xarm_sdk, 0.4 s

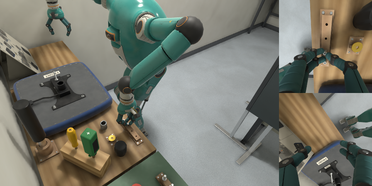R 417 -188 990, 0 -1 -100, -89 46 0, 75, tips 0 -47 145, 12 46 147, -12 46 146. L 293 477 804, 0 0 -100, 99 13 0, 0, tips 0 9 144, 12 -11 147, -12 -5 144. Base. Camera 535 989 1523, -37 -63 -68, -88 48 4
right.set_servo_cartesian([417.2, -188.1, 989.6, -179.8, -0.4, -117.4])
right.set_gripper_position(507)
right.move_thumb(0.0, -46.7, 145.3)
right.move_index(11.5, 45.6, 146.5)
right.move_middle(-11.5, 45.6, 146.2)
left.set_servo_cartesian([292.9, 477.2, 803.5, 179.7, 0.2, 97.5])
left.set_gripper_position(1)
left.move_thumb(0.0, 8.8, 144.0)
left.move_index(11.5, -11.4, 146.6)
left.move_middle(-11.5, -5.5, 144.3)
base.move(0.0, 0.0, 0.0)

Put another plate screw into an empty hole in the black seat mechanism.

right.set_servo_cartesian([417.2, -188.1, 989.7, -179.8, -0.4, -117.4])
right.set_gripper_position(508)
right.move_thumb(0.0, -47.3, 145.6)
right.move_index(11.5, 45.9, 146.6)
right.move_middle(-11.5, 46.1, 146.2)
left.set_servo_cartesian([297.9, 460.8, 835.9, 179.7, 0.2, 97.4])
left.set_gripper_position(0)
left.move_thumb(0.0, 5.1, 142.5)
left.move_index(11.5, -3.2, 143.5)
left.move_middle(-11.5, -5.0, 144.2)
